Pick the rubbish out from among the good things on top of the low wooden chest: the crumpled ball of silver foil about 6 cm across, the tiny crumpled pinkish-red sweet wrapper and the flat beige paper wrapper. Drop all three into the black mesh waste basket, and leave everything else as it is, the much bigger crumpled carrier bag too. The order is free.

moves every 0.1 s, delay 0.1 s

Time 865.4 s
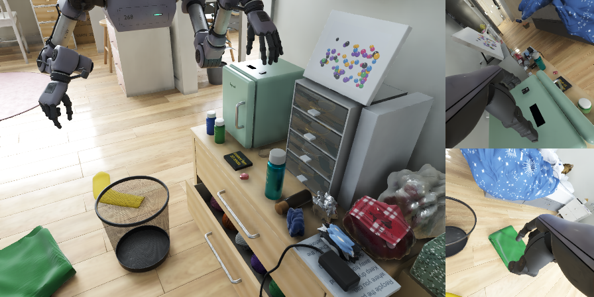C534 R357632494500600500469500405029t515516624i523577625m505544574r489540566l473537560e315607580 L530578505500600500455500589096t515512623i526395624m505394625r484394622l460398603e487593560

hold
hold
hold
B500499502
B500497507
B500494513
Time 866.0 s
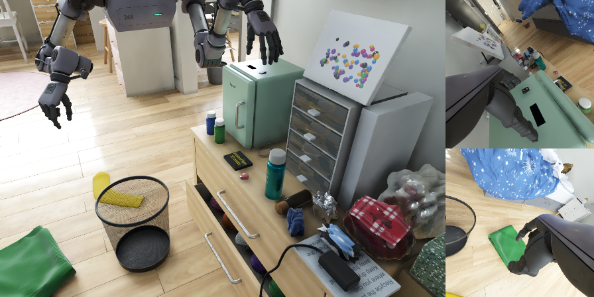C534 R357632494500600500469500405029t515516624i523577625m505544574r489540566l473537560e314606580 L531578505500600500455500589096t515512623i526395624m505394625r484394622l460398603e487593560

B500490520
B500487527
B501484533
B501481540
B501478545
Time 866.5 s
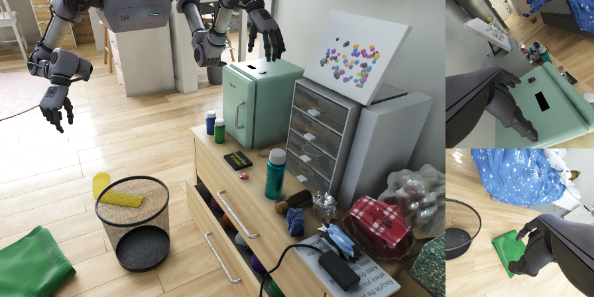C534 R362633486500600500479500402029t515516624i523577625m505544574r489540566l473537560e311606569 L534578514500600500446500584096t515512623i526395624m505394625r484394622l460398603e486593564

B501476550
B501473556
B502471560
B502469565
B502467568
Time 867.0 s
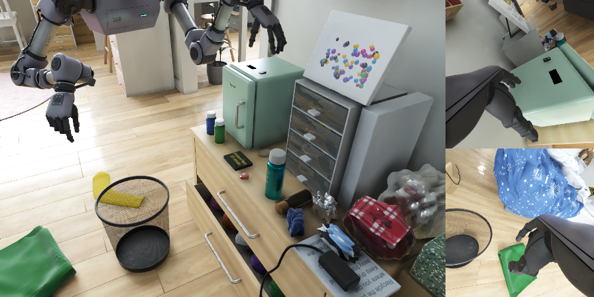C534 R376633470500600500500500400029t515516624i523577625m505544574r489540566l473537560e309606542 L538578534500600500430500571096t515512623i526395624m505394625r484394622l460398603e481594572

B502465572
B503464575
B503462578
B503461582
B503460583
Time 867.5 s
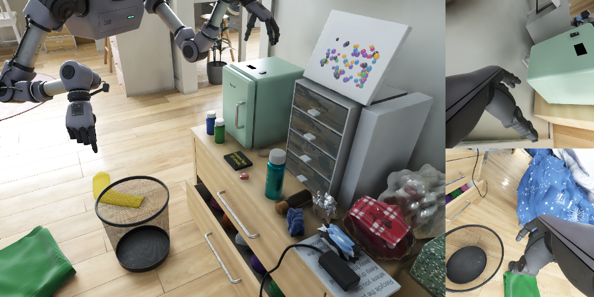C534 R400633454500600500528500404029t515516624i523577625m505544574r489540566l473537560e316606505 L538578561500600500412500548096t515512623i526395624m505394625r484394622l460398603e472594581

B503460584
B503461582
B503460584
B503461581
B503460582
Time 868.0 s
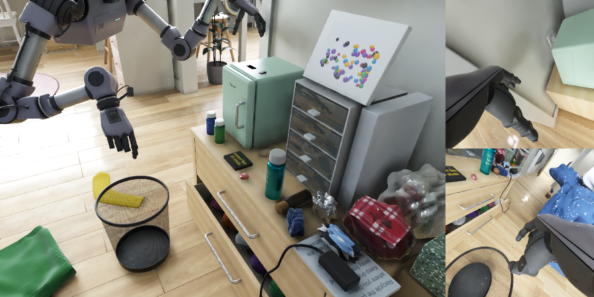C534 R431633445500600500557500418029t515516624i523577625m505544574r489540566l473537560e335606466 L527578590500600500402500518096t515512623i526395624m505394625r484394622l460398603e459594589

B503462579
B503463578
B503465574
B502466571
B502467568
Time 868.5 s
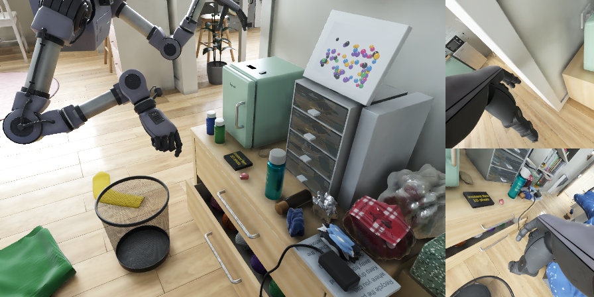C534 R461632446500600500579500439029t515516624i523577625m505544574r489540566l473537560e363606438 L510578613500600500401500488096t515512623i526395624m505394625r484394622l460398603e445594592

B502470563
B502471559
B501474553
B501477548
B501480542
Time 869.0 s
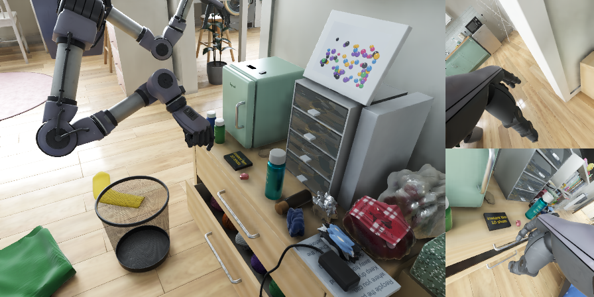C534 R484632453500600500591500458029t515516624i523577625m505544574r489540566l473537560e391606421 L493578627500600500406500465096t515512623i526395624m505394625r484394622l460398603e434594590

B500483536
B500485531
B500488524
B500492518
B500495511
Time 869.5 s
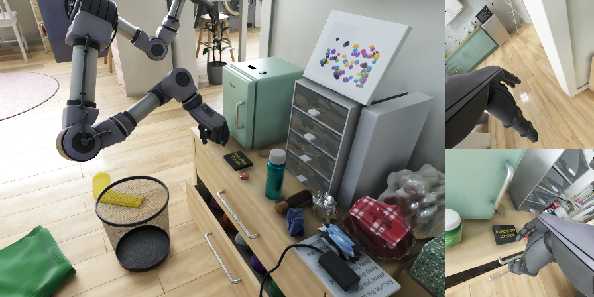C534 R494632458500600500595500470029t515516624i523577625m505544574r489540566l473537560e408606415 L483578632500600500411500454096t515512623i526395624m505394625r484394622l460398603e428594589

hold
hold
hold
hold
hold
R500498500 L500498500
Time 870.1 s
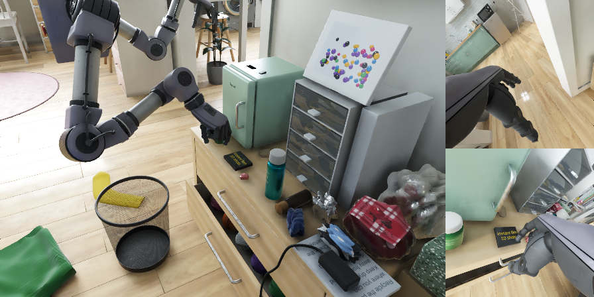C534 R495632459500600500596500471029t515516624i523577625m505544574r489540566l473537560e411606415 L481578633500600500412500453096t515512623i526395624m505394625r484394622l460398603e427593589

R500492500e500492500 L500492500e500492500
R500484500e500483501 L500484500e500484500
R501478500e501478499 L500478500e500478500
R500477500e503478497 L500477500e501478501
R500477500e503478497 L500477500e502478501
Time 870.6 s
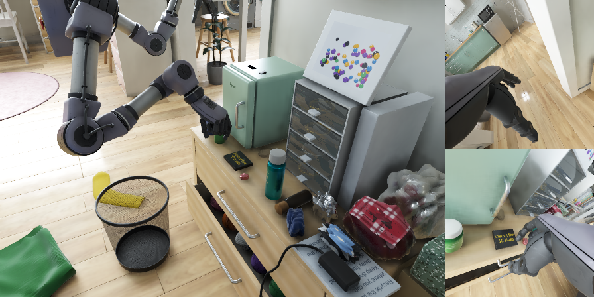C534 R495626459500600500596500471029t515516624i523577625m505544574r489540566l473537560e411600414 L481571633500600500412500453096t515512623i526395624m505394625r484394622l460398603e428587589

R500482500e499481501 L500482500e499481500
R500490500e495487505 L500490500e497488498
hold
hold
hold
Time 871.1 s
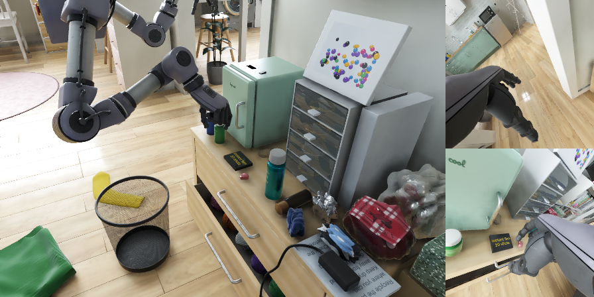C534 R495618459500600500596500471029t515516624i523577625m505544574r489540566l473537560e411591415 L481563633500600500412500453096t515512623i526395624m505394625r484394622l460398603e427579588

hold
R501500499
R506505495499500500500
R512510490
R519515483498499499500
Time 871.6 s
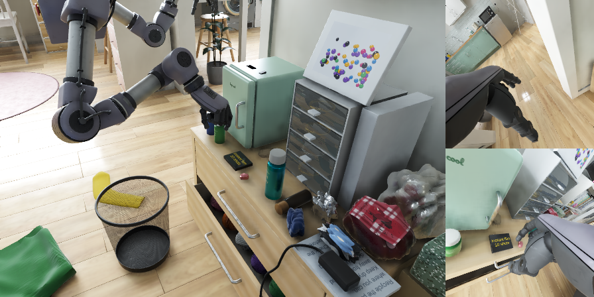C534 R496619458500600500596500471029t515516624i523577625m505544574r489540566l473537560e412590413 L481563633500600500412500453096t515512623i526395624m505394625r484394622l460398603e427579588

R524518478498498499500
R527521476499498500500
R528522474499498500500
R525521474500498500500
R521520476501498499500
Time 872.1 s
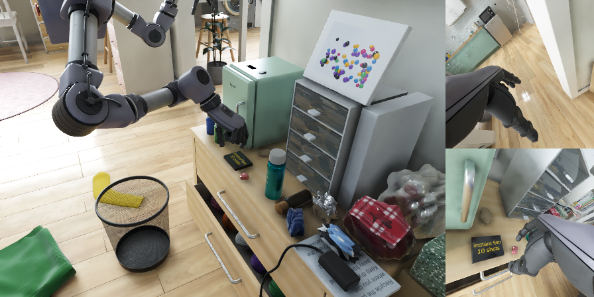C534 R509630446500600497597499474029t515516624i523577625m505544574r489540566l473537560e425574398 L481563632500600500412500453096t515512623i526395624m505394625r484394622l460398603e427579588

R516518480502498499500
R511517485502498500500
R507514491
R503512496501500500500
hold
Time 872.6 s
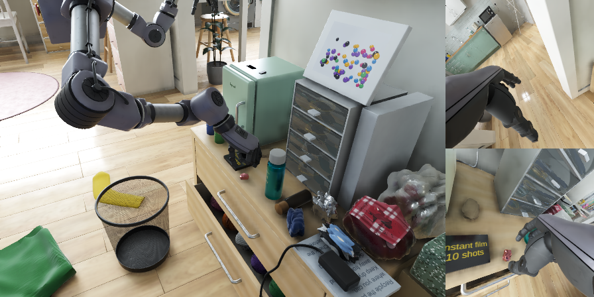C534 R517639436500600499597500477029t515516624i523577625m505544574r489540566l473537560e429568395 L481563632500600500412500453096t515512623i526395624m505394625r484394622l460398603e427579588

R499502500
hold
hold
R500507500500502500500
R500514500500503500500
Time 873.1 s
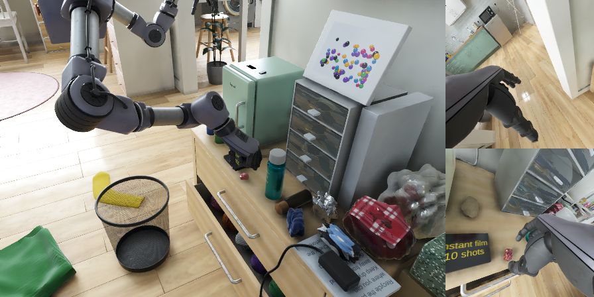C534 R517641436500600500597500477029t515516624i523577625m505544574r489540566l473537560e428570396 L481563632500600500412500453096t515512623i526395624m505394625r484394622l460398603e427579588

R499517502500503500500
R499515501
R500512500500501500500
R500508499
R500505500
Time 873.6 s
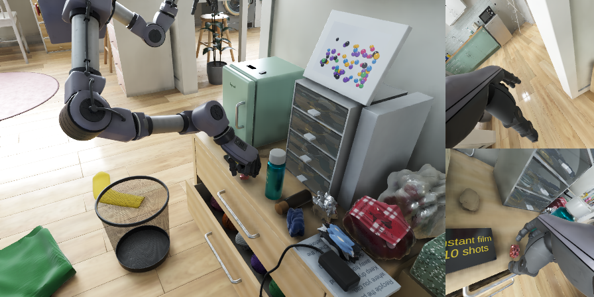C534 R517649436500600500596500473029t515516624i523577625m505544574r489540566l473537560e423582404 L481563633500600500412500453096t515512623i526395624m505394625r484394622l460398603e427579588

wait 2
Rt500502500i500499500
Rt500505500i499496500
hold
Rt500505500
Rt501505500i500496500
Ri500496500
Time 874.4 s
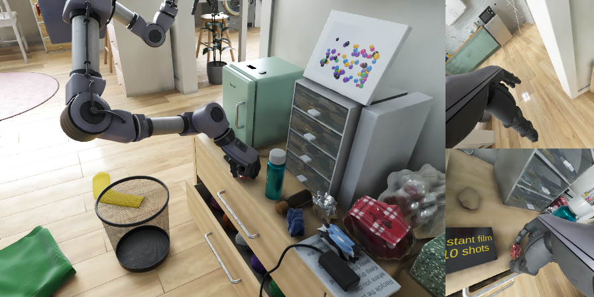C534 R517650436500600500596500473025t514519625i523573625m505544574r489540566l473537560e422583405 L481563632500600500412500453096t515512623i526395624m505394625r484394622l460398603e427579588

Rt501506500i500496500
Ri499495500
Rt500506500
Rt500507499i499495500
Rt500507499i499495500
